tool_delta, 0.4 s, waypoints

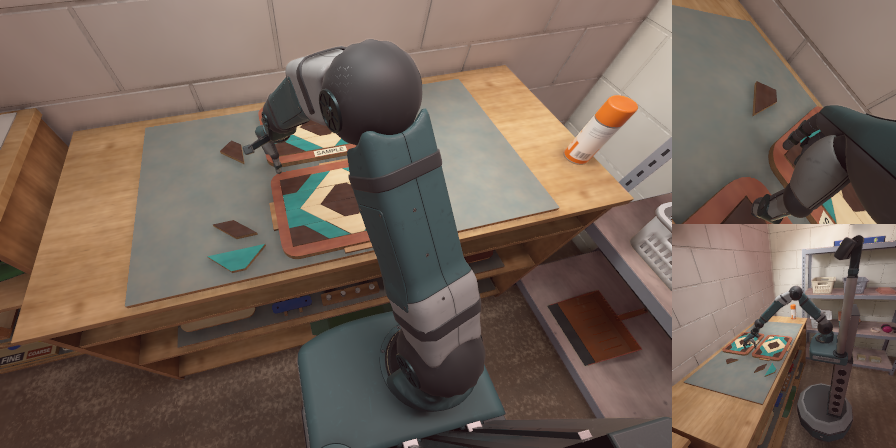R -173 617 604, 1 100 -4, -49 5 87, 46, tips 15 5 125, 15 89 125, 6 44 74. Base. Head -13 57. Camera 712, 0 84 54, 100 0 0

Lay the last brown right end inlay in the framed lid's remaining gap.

R514543501504473458501t501500500i500500500m500500500 B500500500
